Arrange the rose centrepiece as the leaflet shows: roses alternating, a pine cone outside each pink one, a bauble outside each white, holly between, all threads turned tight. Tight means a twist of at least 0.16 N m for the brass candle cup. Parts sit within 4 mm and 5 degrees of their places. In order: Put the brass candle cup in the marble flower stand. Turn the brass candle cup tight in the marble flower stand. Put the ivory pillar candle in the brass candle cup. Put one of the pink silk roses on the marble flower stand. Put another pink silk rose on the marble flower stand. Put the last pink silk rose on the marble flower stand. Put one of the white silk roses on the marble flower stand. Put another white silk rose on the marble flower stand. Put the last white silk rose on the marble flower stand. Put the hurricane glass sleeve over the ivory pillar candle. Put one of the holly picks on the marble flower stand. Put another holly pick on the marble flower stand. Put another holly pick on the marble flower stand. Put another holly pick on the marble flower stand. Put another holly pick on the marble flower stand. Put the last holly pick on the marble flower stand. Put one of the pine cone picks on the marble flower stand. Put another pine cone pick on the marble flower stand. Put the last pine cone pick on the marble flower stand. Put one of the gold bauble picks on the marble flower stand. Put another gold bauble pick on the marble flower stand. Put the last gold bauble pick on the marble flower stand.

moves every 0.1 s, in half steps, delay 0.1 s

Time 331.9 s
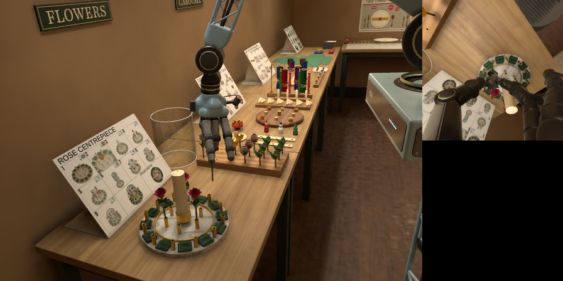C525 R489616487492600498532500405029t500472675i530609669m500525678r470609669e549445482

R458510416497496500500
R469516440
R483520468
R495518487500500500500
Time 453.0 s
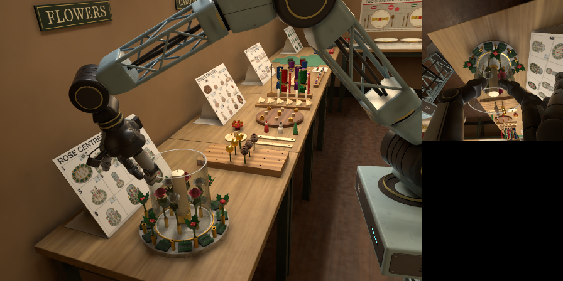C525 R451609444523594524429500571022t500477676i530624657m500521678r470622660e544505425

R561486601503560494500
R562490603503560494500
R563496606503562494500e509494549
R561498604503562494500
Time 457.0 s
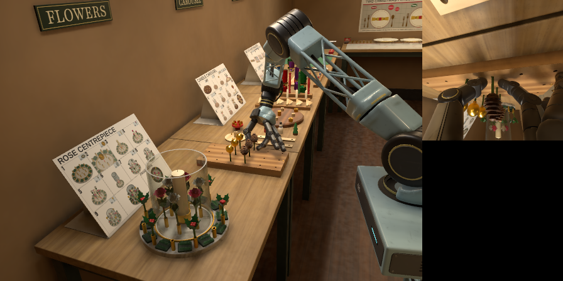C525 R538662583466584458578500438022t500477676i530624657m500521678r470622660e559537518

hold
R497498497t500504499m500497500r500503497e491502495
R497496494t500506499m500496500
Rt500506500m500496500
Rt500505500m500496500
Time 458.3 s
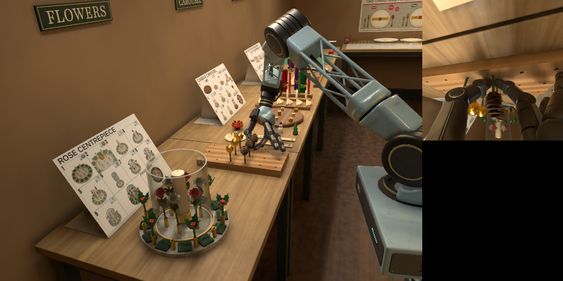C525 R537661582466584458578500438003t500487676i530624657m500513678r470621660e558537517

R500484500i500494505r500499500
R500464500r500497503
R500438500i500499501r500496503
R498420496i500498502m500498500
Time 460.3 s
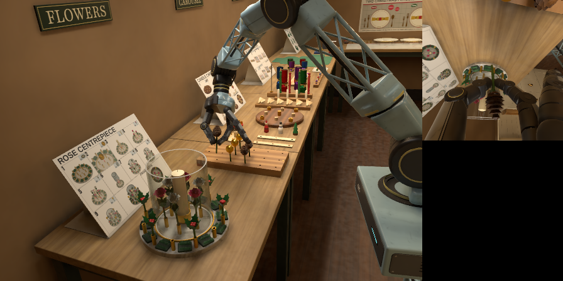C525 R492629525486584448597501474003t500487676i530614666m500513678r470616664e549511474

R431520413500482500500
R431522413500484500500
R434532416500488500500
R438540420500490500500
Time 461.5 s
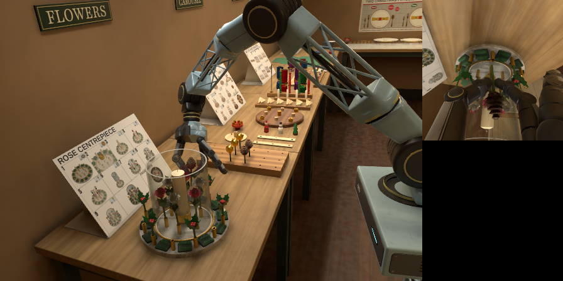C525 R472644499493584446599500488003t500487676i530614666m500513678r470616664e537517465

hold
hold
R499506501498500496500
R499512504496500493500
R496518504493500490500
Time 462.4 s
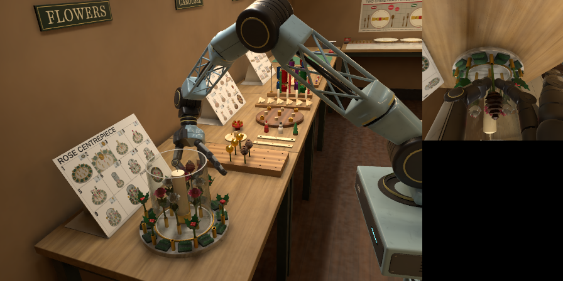C525 R471648499499582442599493488003t500487676i530614666m500513678r470616664e533523467

R500526500
R500530503
R501532501
R500528500
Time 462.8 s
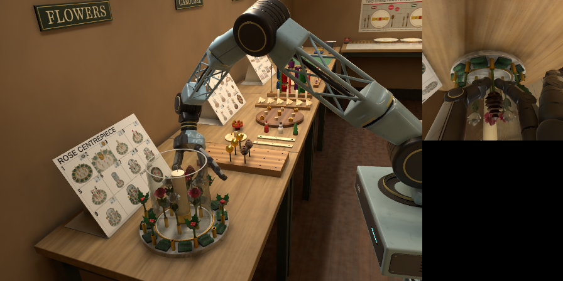C525 R471653499499582442599493488002t500487676i530614666m500513678r470616664e531526468

R500520500
R501508501
R501502501
hold
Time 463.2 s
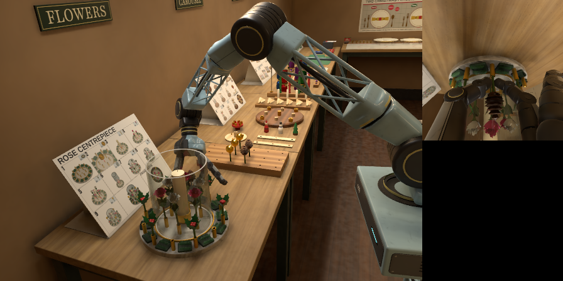C525 R472657499499582442599493488003t500487676i530614666m500512678r470616664e530528469

hold
hold
Rt500501500i500503498m500499500
R500498500t500501500i500501500m500500501
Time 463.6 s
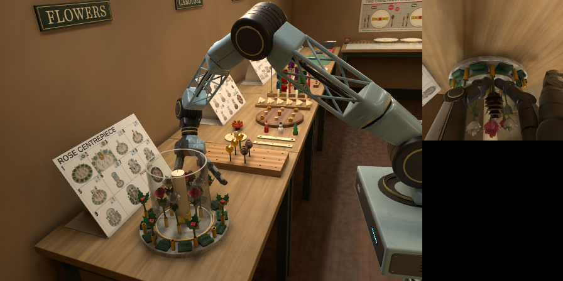C525 R471657499499582442599493488003t500487676i530614666m500512678r470616664e530528469

Rt500499500m500501500
hold
Rt500498500i500498501m500501499
R501498501t500498500i500497503m500502500
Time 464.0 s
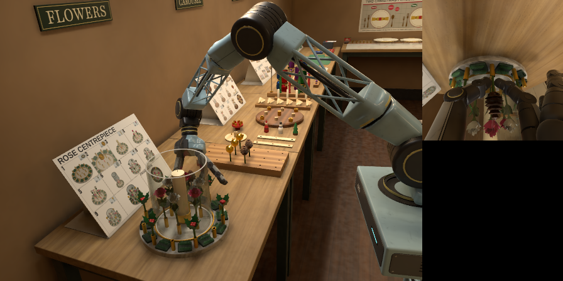C525 R471657499499582442599493488005t500486676i530614665m500514678r470616664e530528469

R503488511504500507500t500494500i500498502m500505500r500501500
R506474525509500514500t500491500i500506496m500508500r500505496e522470491
R510456545509500511500i500510492m500506500r500506495
R513448562i500508494r500506495
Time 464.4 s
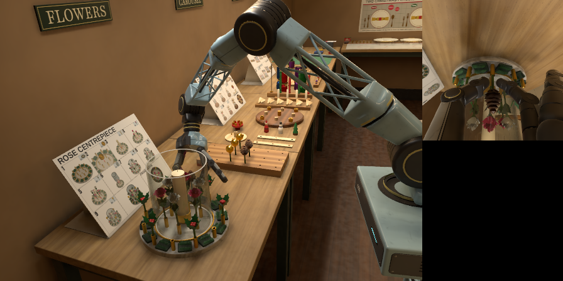C525 R472653502494584445599499488016t500480676i530615665m500519678r470618663e532525469

R528454581501506501500r500505496
R547466593500514500500i500505495
R559478597499524501500i500504496r500501499
R564484599500530500500
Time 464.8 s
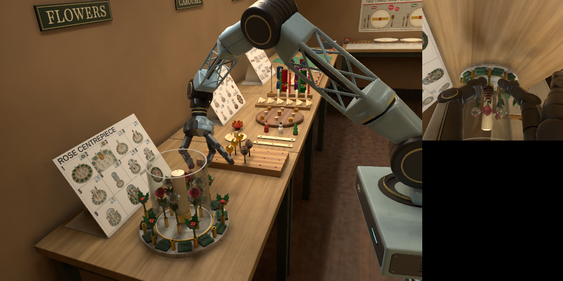C525 R479645519490584447598500482022t500476676i530622659m500521678r470624657e537522474

R568488597500536500500
R572486593500540500500r500502498
R578490590500540500500
R583488584500540500500
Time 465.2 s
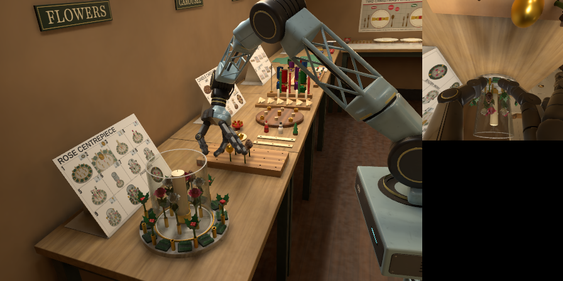C525 R492642538477584451591500458022t500476676i530624657m500521678r470622659e544520483

R587490577500540500500
R591488572500540500500
R598488565500540500500r500503497e539480517
R604490559501540499500
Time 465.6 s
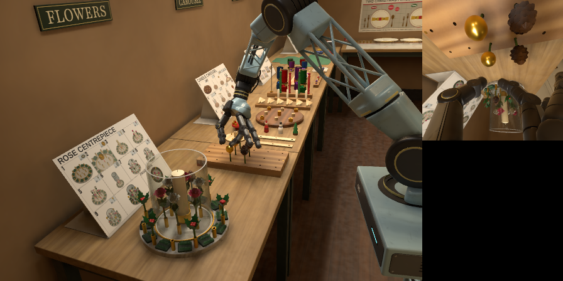C525 R509640554464584459575500434022t500476676i530624657m500521678r470622659e553517489

R603492554501540499500
R605494552500540500500
R603502551500538500500r500504496
R595514545501534499500
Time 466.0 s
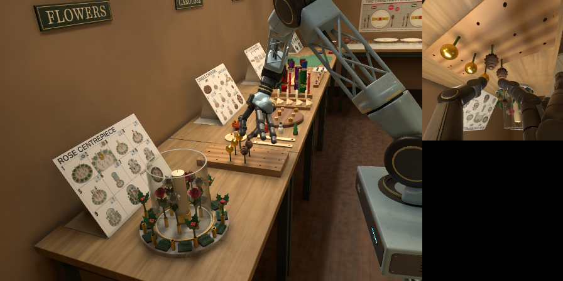C525 R533639567453584472551500414022t500476676i530624657m500521678r470622659e563512493

R567534531501526499500
R534556516500518500500
R493574499500510500500
R467582488501506499500
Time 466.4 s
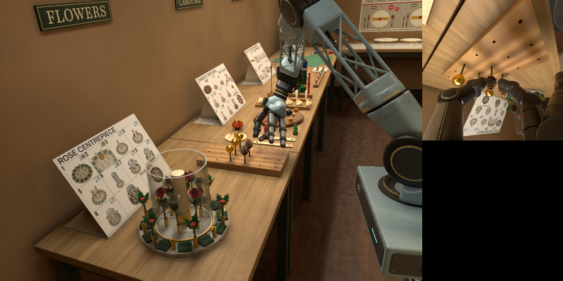C525 R541649571449584479538500408022t500476676i530624657m500521678r470622659e564515499

R456570480501504499500e462532508
R458552480
R470530488
R480518492
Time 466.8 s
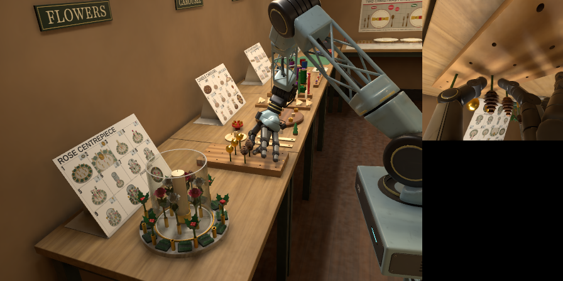C525 R534660568450584480537500407022t500476676i530624657m500521678r470622659e559520500

R490508496
R494504497
hold
hold
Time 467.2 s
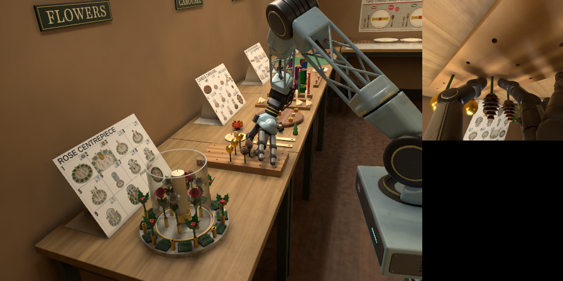C525 R532662567450584480537500407022t500476676i530624657m500521678r470622659e557521500

hold
R496498499t500504500m500496500r500503497
R491498497t500506500m500495500
R491498497m500495500
Rt500506500m500494500r500503497
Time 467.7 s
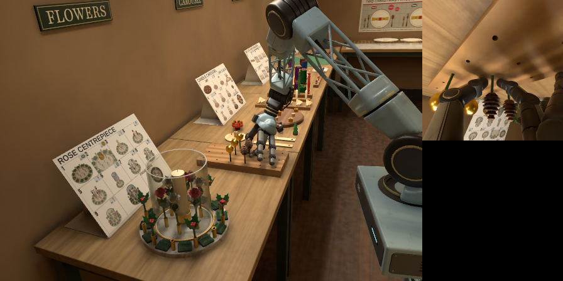C525 R530662567450584480537500407014t500480676i530624657m500517678r470621660e557521500

Rt500506500m500494500
Rt500506500m500494500
Rt500506500m500494500
Rt500506500m500494500
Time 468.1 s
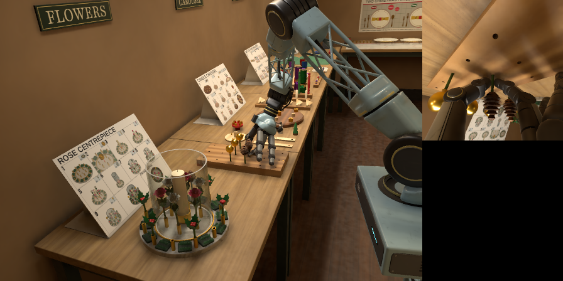C525 R530662567450584480537500407003t500486676i530624657m500512679r470621661e557521500

Rt500502499i500498502m500496498r500503497
Ri500496504r500501499
Ri500495505
R500496500i500494505r500501499
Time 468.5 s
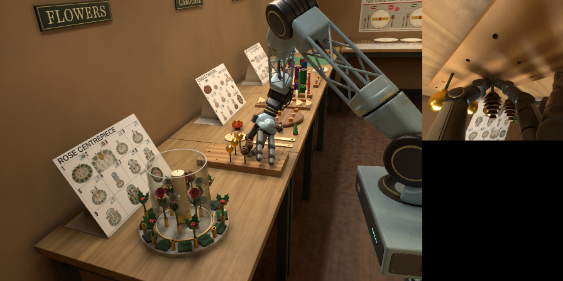C525 R530662567450584480537500407002t500486676i530622660m500511678r470619662e557521500

R500482500i500498502r500501499
R500464500
R499444499i500499500m500497499
R491432497i500500499
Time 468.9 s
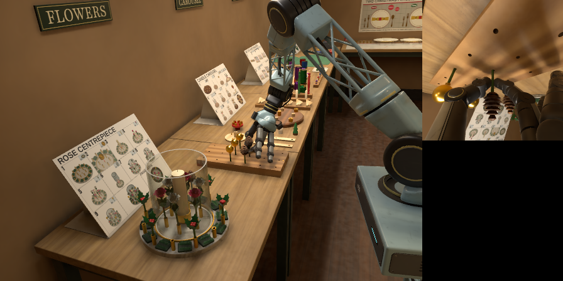C525 R530655567450584480537500407002t500486676i530619662m500511678r470617664e559517497

R470426494500496500500i500499500
R444426489500490497500i500499501
R422426490501478496500
R409428491501468496500
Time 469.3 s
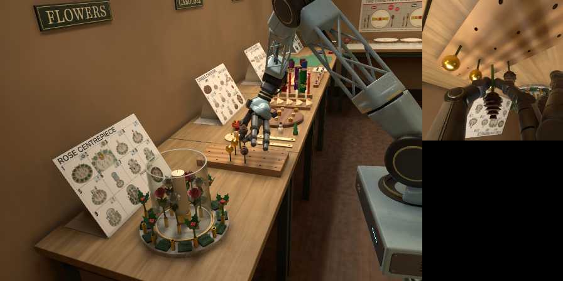C525 R521640565452585477543500410002t500486676i530617663m500511678r470617664e559511489

R402442487501454499500e466518487
R395462478501442499500
R391482466500434500500
R393494459500430500500
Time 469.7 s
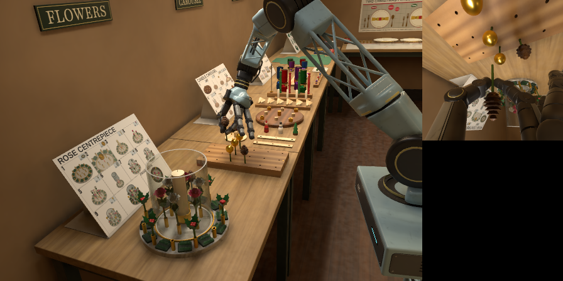C525 R501631561465586463573500432002t500486676i530616664m500511678r470617664e551517488

R397500458499430501500
R395500454499430501500
R399498449500430500500
R402496443500430500500
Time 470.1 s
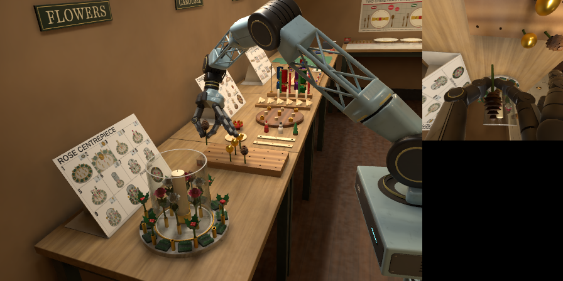C525 R481631551487586451597500475002t500486676i530616664m500511678r470617664e540529490

R405496435500430500500
R409498431499432501500
R413496423499430501500
R417496419500430500500
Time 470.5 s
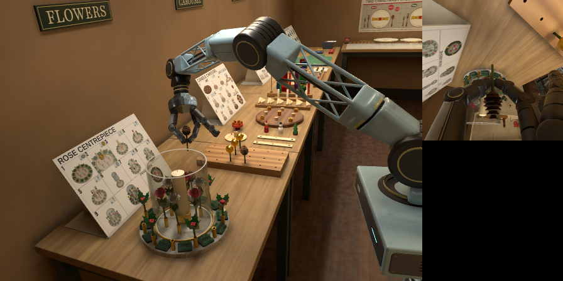C525 R465630539509586450598500517002t500486676i530616664m500511678r470617664e532538489

R422496413500430500500
R429496406499430501500
R436494401499430501500
R440494397500430500500
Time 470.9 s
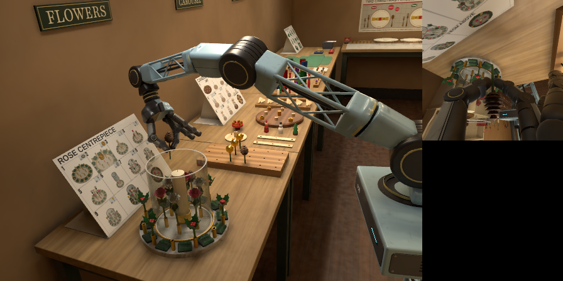C525 R449629519534586462574500567002t500486676i530616664m500511678r470617664e519551478

R449496394499432499500
R454496391499430499500
R463496388499430499500
R467494386501430499500
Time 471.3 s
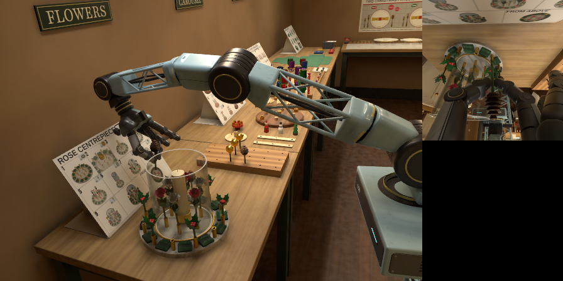C525 R440628498548586482534501594002t500486676i530616664m500511678r470617664e511555462

R471494385501430499500
R473494386500432500500
R474502382500436500500
R480514385501442499500e504476394
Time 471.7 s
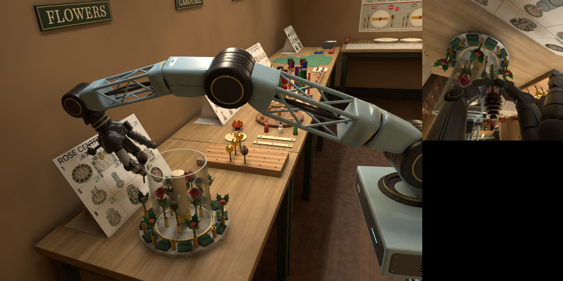C525 R435628479551586503492501600002t500486676i530616664m500511678r470617664e510551447

R494540395503454497500
R507560413501466496500
R514562436501480496500
R510552454
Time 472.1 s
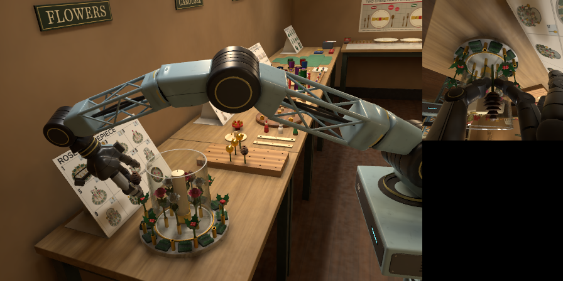C525 R435636459550585519463501593002t500486676i530616664m500511678r470617664e510547428

R505536474501498499500
R503524491
R500512500
R500508500
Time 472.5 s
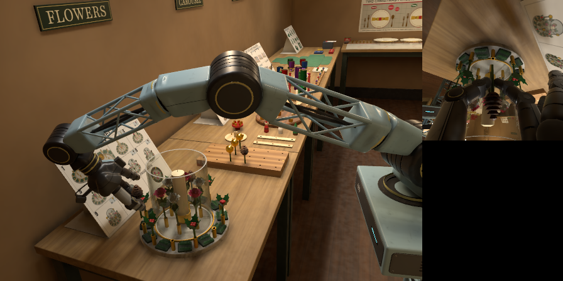C525 R435643454550584521461500592002t500486676i530616664m500511678r470617664e510549424

hold
hold
hold
R497506500501500499500
R494512497504500496500
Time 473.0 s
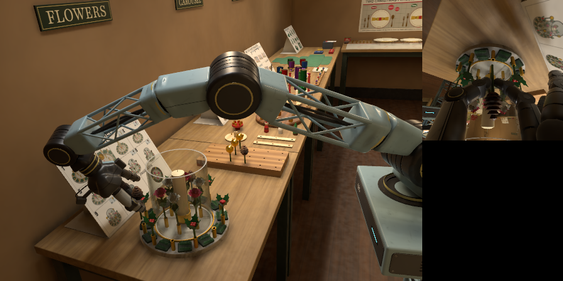C525 R435644454550584521461500592002t500486676i530616664m500511678r470617664e509550423

R494520495507500493500
R496520496508500494500
R503518500
R506518503503500497500
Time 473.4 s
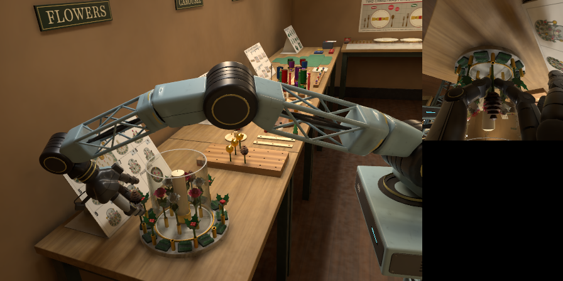C525 R434647454553581524461498592002t500486676i530616664m500511678r470617664e507555422

R504520501
R500526500
R499530499
R500532500
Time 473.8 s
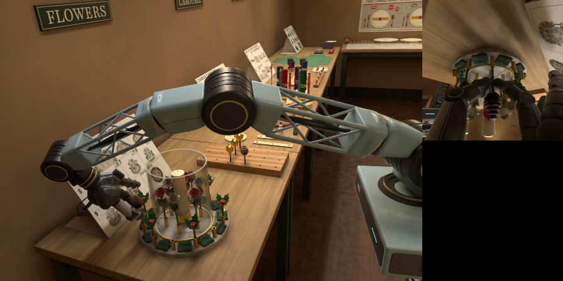C525 R435652454554580525461497592002t500486676i530616664m500511678r470617664e506559422

R500528500
R500520500
R500510500
hold
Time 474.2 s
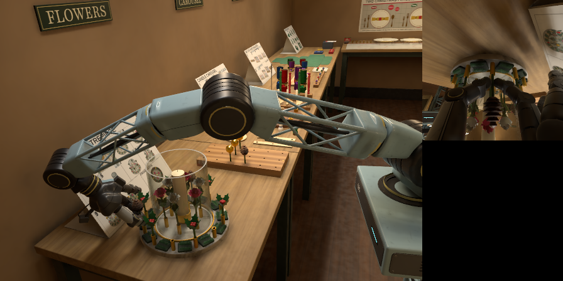C525 R435657454554580525461497592002t500486676i530616664m500511678r470617664e505561422

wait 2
Rt500501499m500499499r500501499
Rt500501500m500499500r500501500
Rt500499500m500501500
Rr500501499
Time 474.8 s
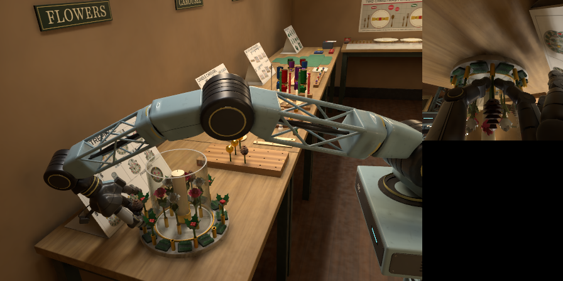C525 R435657454554580525461497592003t500486676i530616664m500512679r470616664e505561422

Rt500498500m500501500
R497496500499500501500t500498500m500501500r500498502
R490486496495500506500t500495500m500505500r500499501
R479472494490500510500t500492500i500504497m500508500r500504497
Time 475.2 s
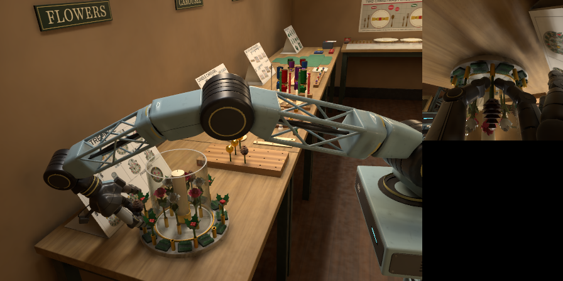C525 R434656453553581524461498592007t500483676i530616664m500514679r470616664e505560422

R466450487492500509500i500506495m500508500r500507494
R459432486i500506495r500507494
R470426491i500505496r500505496
R489428509500502500500i500503497
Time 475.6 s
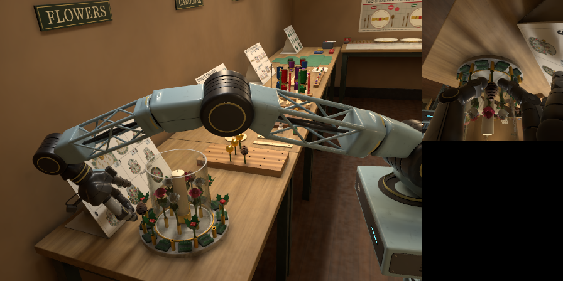C525 R427644451550584521461500592021t500477676i530623659m500521679r470622660e505560425

R507440545500504500500r500503497
R516454576i500501499
R524470600499504499500
R526476607
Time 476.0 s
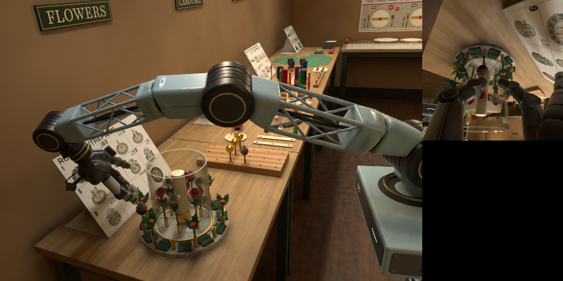C525 R430635464550584520463500593022t500477676i530625657m500522679r470624657e507554431

R527482611501496499500
R529486610501492499500
R531490607500486500500
R534490609500482500500
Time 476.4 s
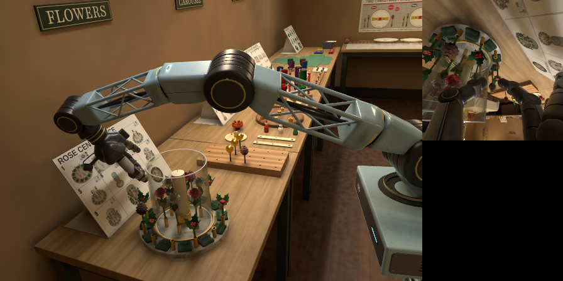C525 R435632486550584522459501591022t500476676i530625657m500522679r470625657e510549440

R541492605500476500500
R548492600503474500500
R559492594501472501500
R570492589501470501500
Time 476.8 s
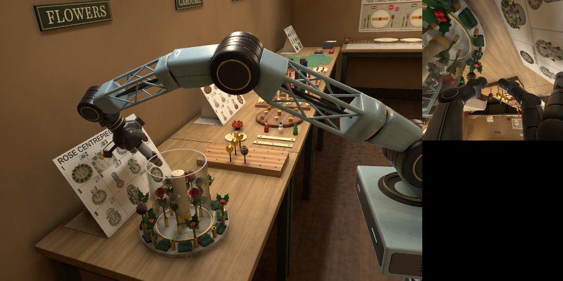C525 R443631504546584529446501584022t500476676i530625657m500522679r470625657e514542444

R580494581501468501500
R587496571501468501500
R595496559500470500500
R602494552500470500500
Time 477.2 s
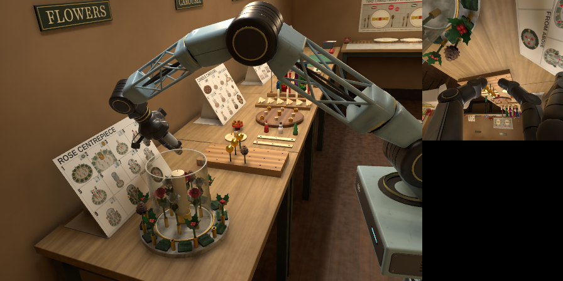C525 R461630522538584539428501569022t500476676i530625657m500522679r470625657e528522446

R606494542501470501500
R610494535501470501500
R613496529500470500500
R613498526500470500500
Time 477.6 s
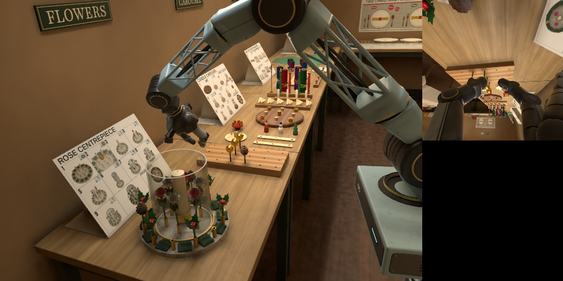C525 R480629530529584545416500554022t500476676i530625657m500522679r470625657e539510445

R612502524500470500500
R614504522500472500500
R615512524501472499500
R611520522500472500500
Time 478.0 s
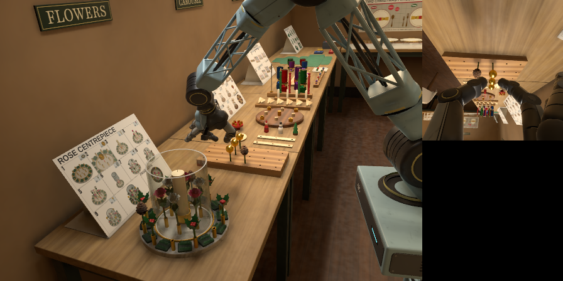C525 R505630536518584551406500533022t500476676i530625657m500522679r470625657e560495444

R597536520499476499500
R578552516499480499500
R547576511501484499500
R520592511500488500500
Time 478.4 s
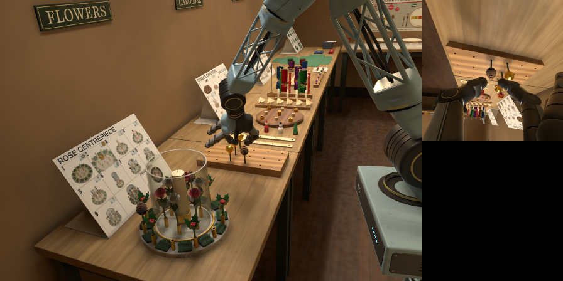C525 R521640539510584553402500518022t500476676i530625657m500522679r470625657e563494445

R508594524500492500500
R507586542
R508564546
R507546542
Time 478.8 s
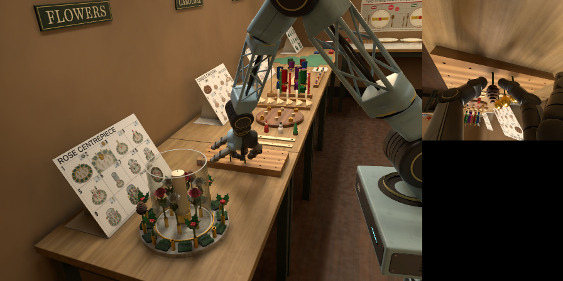C525 R523657546508584553401500515022t500476676i530625657m500522679r470625657e547505449

R504526531
R502516518
R499506510
R500504506
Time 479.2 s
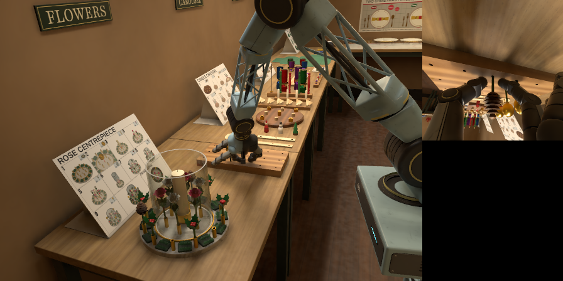C525 R524661550508584554401500515022t500476676i530625657m500522679r470625657e543508452

R500502503
hold
hold
Rt500505500m500495500
R500498500t500506500m500494500
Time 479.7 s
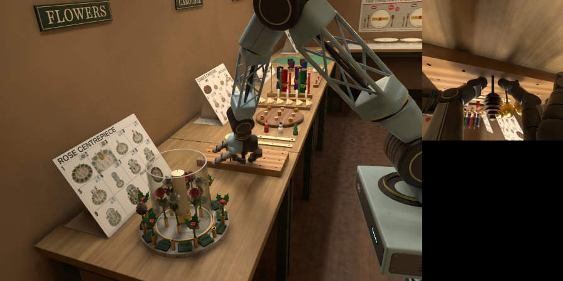C525 R524662551508584554401500515022t500476676i530625657m500522679r470625657e542509452

Rm500494500
Rt500506499m500494499
Rt500506500m500494500
Rt500506500m500494500
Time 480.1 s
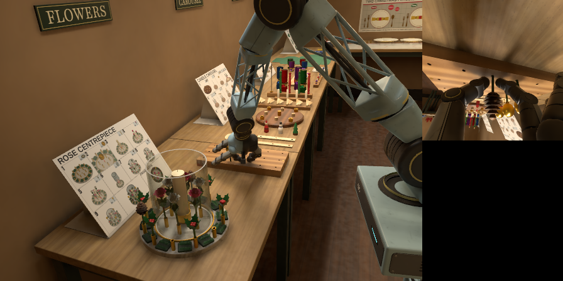C525 R524661551508584554401500515009t500483676i530625657m500515678r470625657e543508452

Rt500505500m500495500
Rt500501500m500498499
Rt500502499i500497503m500496498r500497503
R500498500i500495504r500495505
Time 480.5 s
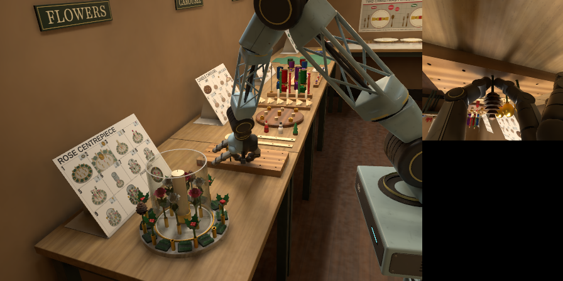C525 R524661551508584554401500515003t500486677i530625657m500512679r470625657e543508452

R500484500i500495504r500494505
R500464500r500497502
R501444499i500496503r500499501
R501434493500498500500r500497502
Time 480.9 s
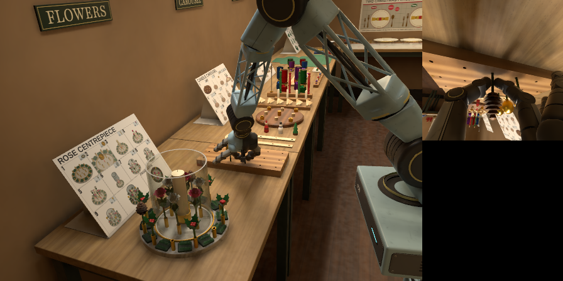C525 R524657551508584554401500515002t500486676i530619661m500512679r470619662e549504452

R500440467497494500500
R502452436494490500500r500498501
R506466409492480500500r500499501e584448475
R508474398489470500500e591450476
